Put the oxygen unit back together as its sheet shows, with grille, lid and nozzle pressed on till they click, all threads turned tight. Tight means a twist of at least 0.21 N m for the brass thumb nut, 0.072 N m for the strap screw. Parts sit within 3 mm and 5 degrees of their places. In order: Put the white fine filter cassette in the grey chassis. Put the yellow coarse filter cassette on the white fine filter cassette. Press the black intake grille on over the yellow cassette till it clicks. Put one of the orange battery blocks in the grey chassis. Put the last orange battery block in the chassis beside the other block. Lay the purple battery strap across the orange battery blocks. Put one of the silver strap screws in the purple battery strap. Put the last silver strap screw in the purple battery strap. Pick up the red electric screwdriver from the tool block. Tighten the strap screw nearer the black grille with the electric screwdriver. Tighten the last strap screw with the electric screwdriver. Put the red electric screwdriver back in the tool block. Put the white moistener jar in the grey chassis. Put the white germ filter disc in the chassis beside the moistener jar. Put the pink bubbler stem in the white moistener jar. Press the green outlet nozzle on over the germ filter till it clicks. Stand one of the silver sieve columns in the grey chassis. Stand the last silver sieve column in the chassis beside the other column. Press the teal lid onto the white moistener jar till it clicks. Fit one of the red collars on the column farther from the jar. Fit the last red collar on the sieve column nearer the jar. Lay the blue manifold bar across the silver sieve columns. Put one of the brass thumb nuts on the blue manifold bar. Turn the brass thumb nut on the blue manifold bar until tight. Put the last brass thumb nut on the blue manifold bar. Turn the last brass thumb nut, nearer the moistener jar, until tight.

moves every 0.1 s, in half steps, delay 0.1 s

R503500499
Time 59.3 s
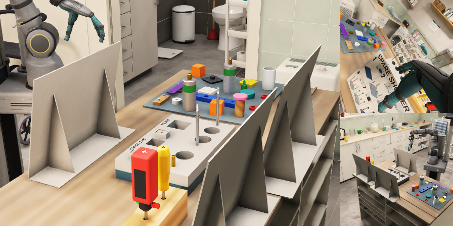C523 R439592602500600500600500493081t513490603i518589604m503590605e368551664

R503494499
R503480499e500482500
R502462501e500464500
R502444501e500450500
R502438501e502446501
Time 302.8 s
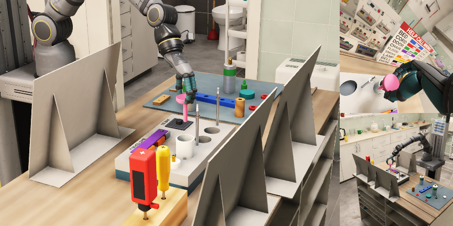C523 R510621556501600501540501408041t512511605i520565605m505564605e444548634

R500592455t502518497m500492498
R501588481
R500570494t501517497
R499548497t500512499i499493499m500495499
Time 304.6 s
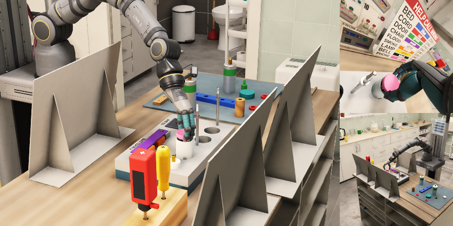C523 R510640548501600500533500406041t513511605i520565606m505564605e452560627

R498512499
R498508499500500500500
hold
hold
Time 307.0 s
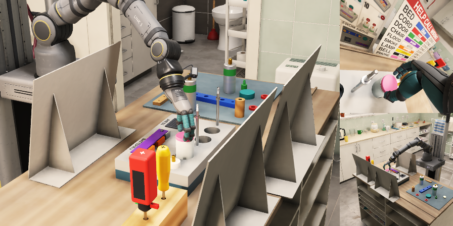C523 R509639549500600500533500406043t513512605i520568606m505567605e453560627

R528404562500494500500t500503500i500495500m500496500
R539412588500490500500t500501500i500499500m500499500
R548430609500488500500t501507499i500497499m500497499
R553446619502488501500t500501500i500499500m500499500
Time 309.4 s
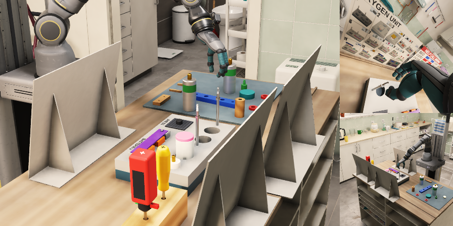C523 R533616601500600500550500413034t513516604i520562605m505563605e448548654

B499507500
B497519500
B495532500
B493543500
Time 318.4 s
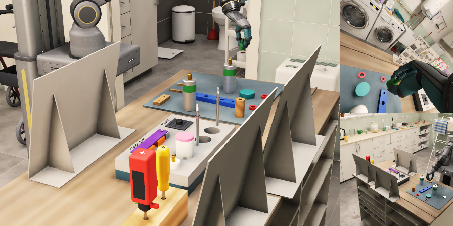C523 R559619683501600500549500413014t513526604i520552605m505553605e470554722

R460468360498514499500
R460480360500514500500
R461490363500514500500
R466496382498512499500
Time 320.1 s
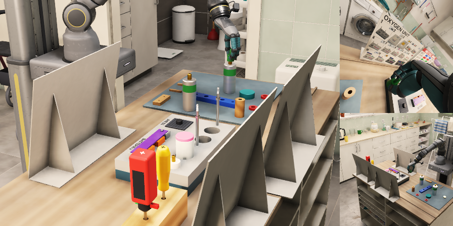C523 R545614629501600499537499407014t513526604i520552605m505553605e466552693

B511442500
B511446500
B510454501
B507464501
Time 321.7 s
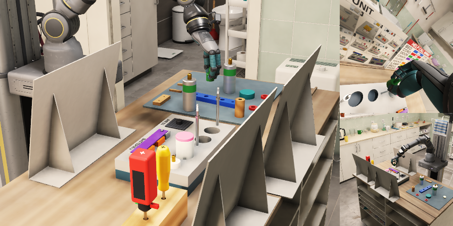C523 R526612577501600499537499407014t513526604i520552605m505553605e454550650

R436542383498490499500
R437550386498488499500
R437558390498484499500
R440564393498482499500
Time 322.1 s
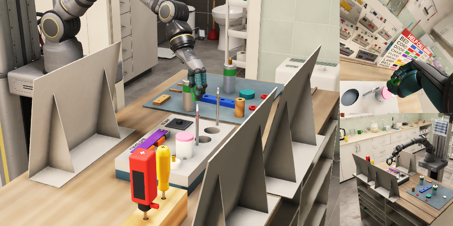C523 R516619558501600498542498409014t513526604i520552605m505553605e451552639

R443572399498482499500
R446578406498482499500
R457580423501482498500
R468574443501486498500
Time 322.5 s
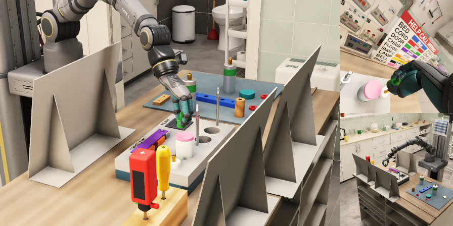C523 R507631542501600498551498414014t513526604i520552605m505553605e448559626

R481560467
R489546483
R496532494498498499500
R499520497
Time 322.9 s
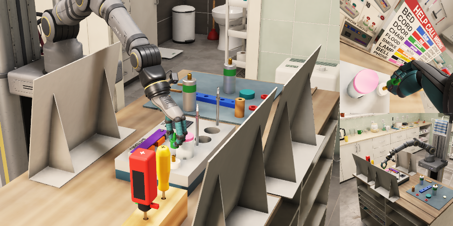C523 R504641536501600498556498417014t513526604i520552605m505553605e445566618

R500510500
hold
hold
R500500500
hold
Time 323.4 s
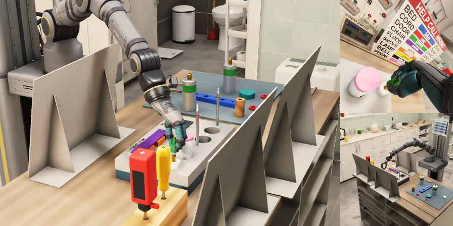C523 R504643536501600497556497417014t513526604i520552605m505553605e445567617

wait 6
R499500502
hold
hold
hold
R499502497
R497508492501500498500
R495512492
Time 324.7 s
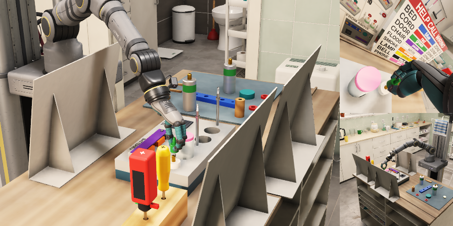C523 R503643536501600497556497417014t513526604i520552605m505553605e445567617

R496512494
R499512497
R500510500
R500510500
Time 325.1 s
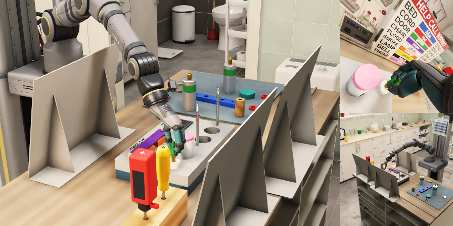C523 R503645535502600498556497417014t513526604i520552605m505553605e444568616

R500510500
R500514500
R500516500
hold
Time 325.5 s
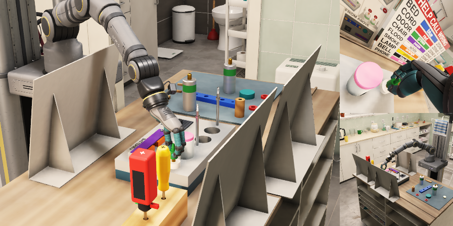C523 R503647535502600498556497417014t513526604i520552605m505553605e445569616

hold
R500502500
hold
hold
hold
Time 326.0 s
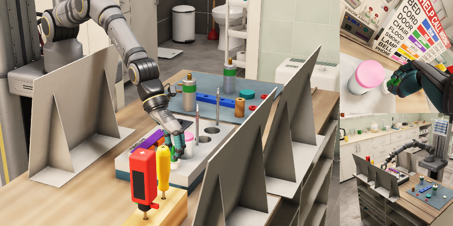C523 R503648535502600498556497417014t513526604i520552605m505553605e445570615

R500504500t503526489i498485494m500486493
R500510500t504530487i497483493m500484492
R500514500t504531485i497482492m499483491
R500516500
R499520502502500501500
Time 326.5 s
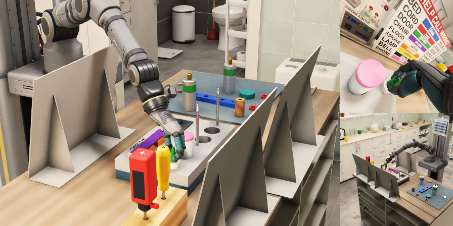C523 R503649535502600497556497417014t512526604i519551605m506553605e445570615

R497524501
hold
R497522501
hold
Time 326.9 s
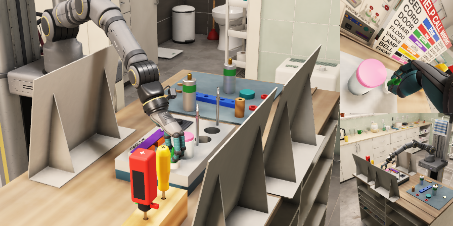C523 R503650535503600497556496417012t512526604i519551605m502551604e445571615

hold
R497514501
R497506501
R497500501
R498494499
R498494499
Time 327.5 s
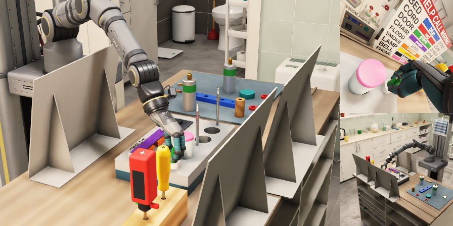C523 R503650535502600498556497417012t512527604i519551605m502551604e445571615

R498494499
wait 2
Rt501517495i499491497m502491497
Rt500501500i500499500m500499500
Rt500499500i500501500m500501500
Rt500499499i500501499m499501499
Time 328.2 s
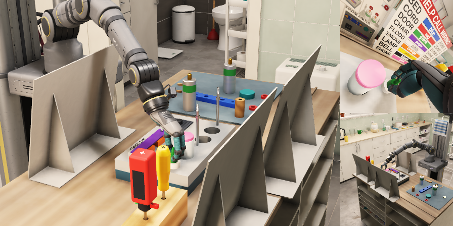C523 R503649535502600498556497417014t512525604i519552605m503552605e445570615

R499498502t500499499i500502499m499502499
Rt500498500i500502500m499502500
Rt500495500i500505500m501505500
Ri500505501m502504501
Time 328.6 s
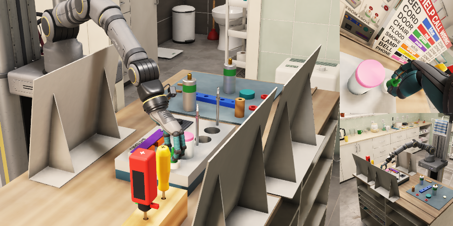C523 R503649535502600498556497417020t512523604i519555605m501555604e445570615

Ri501503500m503503500
Rt501499500
R500488500m502501500
R500466500
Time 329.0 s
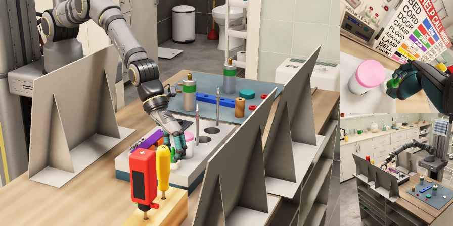C523 R503649535502600498556497417027t512519604i520559605m504558605e445570615

R498442510500496500500t500494501i500506501m501507501
R494426526500492500500t500488500i500512500m500512500
R490424554500488500500t500486500i500514500m500515500
R486434587500482500500m500510500
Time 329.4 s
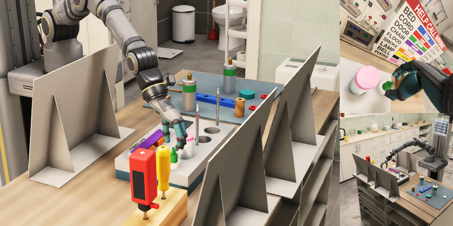C523 R502640537502600498558497419043t513512604i520567605m505567605e443565617

R484448614502478501500
R484460631502476501500
R485468638502478501500
R490474642501480503500
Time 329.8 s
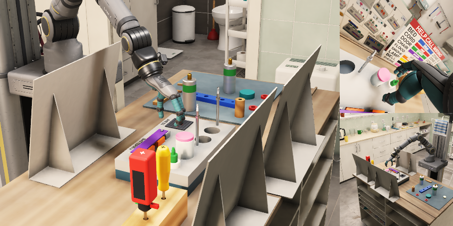C523 R500631555503600498567497426057t513505604i520574605m505574605e437550626

R494478643501484503500
R497480642503486503500
R499482641504490501500
R504484641504492501500
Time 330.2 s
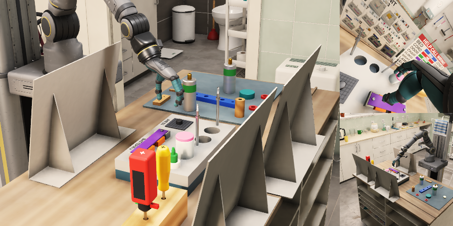C523 R499627578502600498573497432057t513504604i520574605m505574605e431539639

R507486642
R510486641
R514488641501500503500
R517490639501502503500
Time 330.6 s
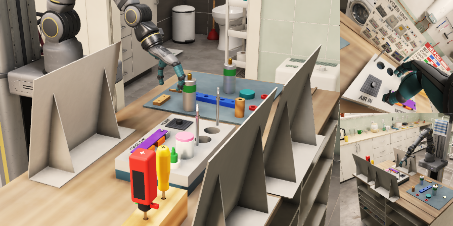C523 R500625601502600499575498434057t513504604i520574605m505574605e427534653

R521492641501506503500
R525496640502510501500
R528498639502514501500
R533500637500516500500
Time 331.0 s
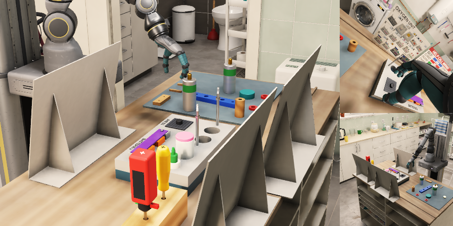C523 R503624624500600500573500432057t513504604i520574605m505574605e422532661

R538506635500520500500
R543512634500522500500
R543520622502524501500
R539528605502524501500
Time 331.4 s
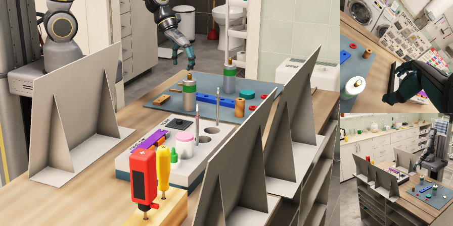C523 R509625646500600499565500424057t513504604i520574605m505574605e425533665

R531532576502520501500
R519534546
R509530521
R504524506501502498500
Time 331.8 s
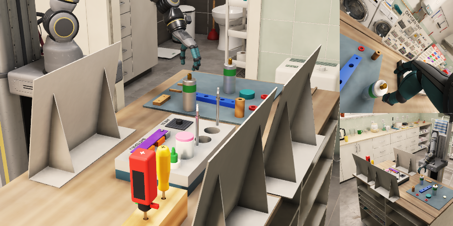C523 R514630658499600500557500418057t513504604i520574605m505574605e434536672

R502514501
hold
R499502497
hold
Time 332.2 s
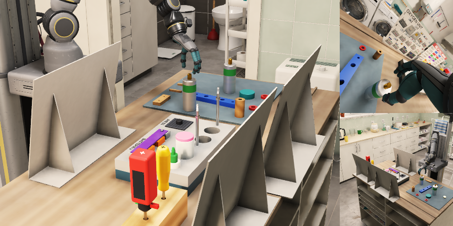C523 R514633659500600500556500417057t513504604i520574605m505574605e436537673

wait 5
R500500496
hold
hold
hold
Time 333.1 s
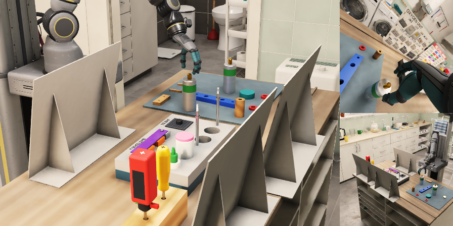C523 R514633658500600500556500417057t513504604i520574605m505574605e436537673

hold
R501512498
R499526497499500502500
R499536497
R499540497
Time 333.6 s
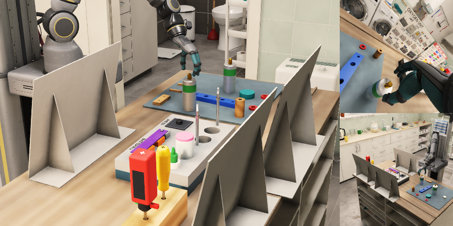C523 R514635658500600500556500417057t513504604i520574605m505574605e437538673

R499540497
R499540497
R499540497
R501538498
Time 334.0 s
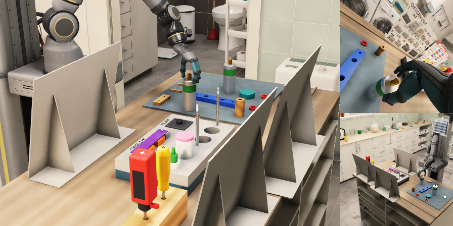C523 R514642658499600500556500417057t513504604i520574605m505574605e440540675

R501526498
hold
hold
R499500497t500505500i500496500m500497500
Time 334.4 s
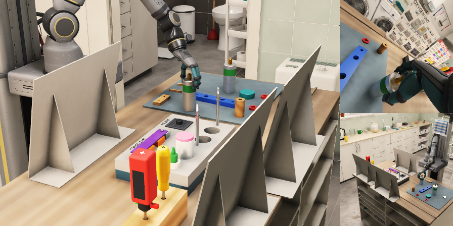C523 R514646658499600500556500417057t513504604i520574605m505574605e443542677

R499500497t500507500i500494500m500495500
Rm500495500
Rt500505500i500495500m500495500
Rt500504500i500495500m500495500
Rt500499500i500495500m500495500
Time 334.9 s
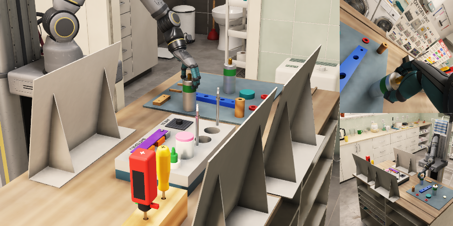C523 R514646658500600500556500417046t513511604i520568605m505569605e443542677

Ri499500500m500495500
Rt500503500i500499500m500499500
Rt500511499i500497500m500498499
Rt501517498i500493499m500495498
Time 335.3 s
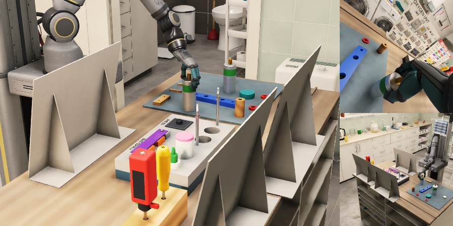C523 R514646658499600500556500417043t513510604i520566605m505565606e443542677

Rt501517498i499492499m500492498
Rt501517498i499490499m500491498
Rt501517497
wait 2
R500474494
R501450485500502500500
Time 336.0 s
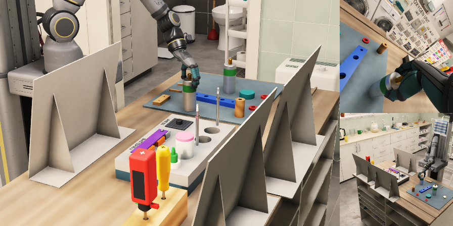C523 R514646658499600500556500417040t513513605i520565606m505565605e443542677

R501432453500504500500
R499428418500506500500
R501436387500508500500
R503448370500510500500
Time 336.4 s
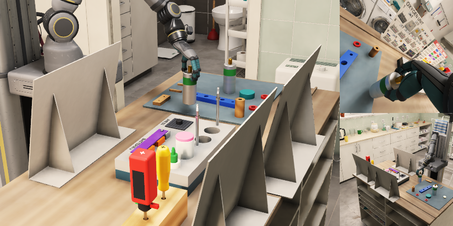C523 R514636650499600500554500416040t513513605i520565606m505565605e439539673

R506458363500508500500
R507466359500508500500
R510470356501508498500
R513474355
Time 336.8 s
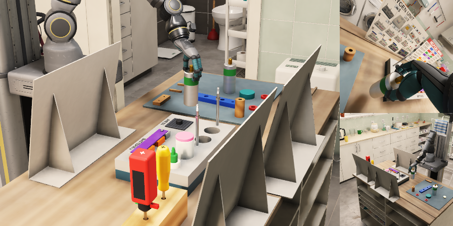C523 R515630628499600500550501414040t513513605i520565606m505565605e437537666

R519478355
R525480357
R535482359498498499500
R545484367498494499500t502517497
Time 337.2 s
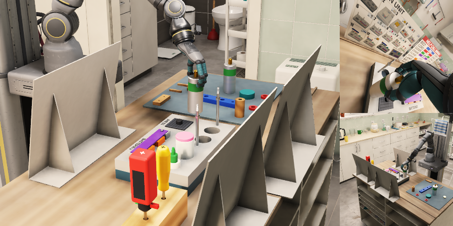C523 R519626605499600501549501413040t513513605i520565606m505565605e442540658

R554498394500488500500
R558512426501484498500
R546524460501486498500
R526528482
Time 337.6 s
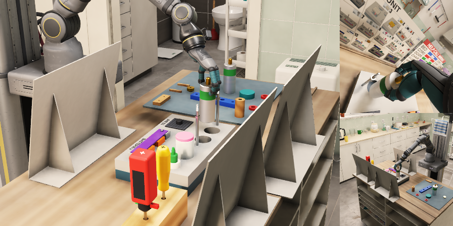C523 R527626589499600501554501416040t513513605i520565606m505565605e449547647

R510526495
R504518500
R500510500
hold
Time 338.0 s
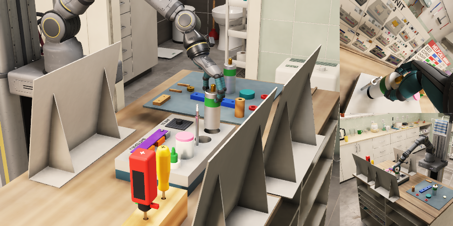C523 R530630587500600500556501417040t513513605i520565606m505565605e452550645

hold
hold
R500498500
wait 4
R500504500501500498500
R498510499
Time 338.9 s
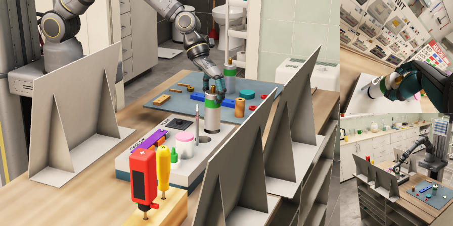C523 R530631587500600500556500417040t513513605i520565606m505565605e452551645

R498512499
R498512499501500498500
R500510500
R500510500
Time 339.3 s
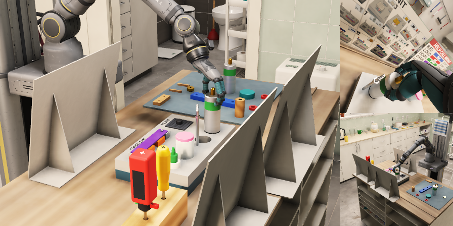C523 R529633587501600501556500417040t513513605i520565606m505565605e453551644

hold
hold
hold
hold
R499510497
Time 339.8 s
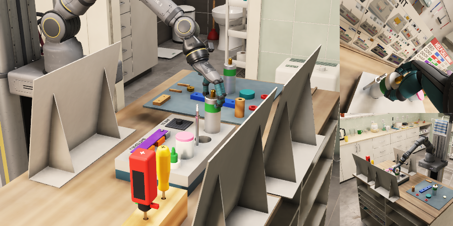C523 R530634587501600501556500417040t513513605i520565606m505565605e453552644

R499522497
R498532499
R498534499
R498524499
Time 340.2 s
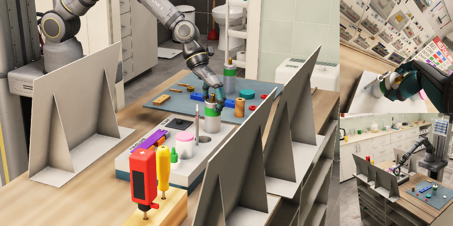C523 R530638587501600501556500417040t513513605i520565606m505565605e454553644

hold
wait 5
R499498502
hold
hold
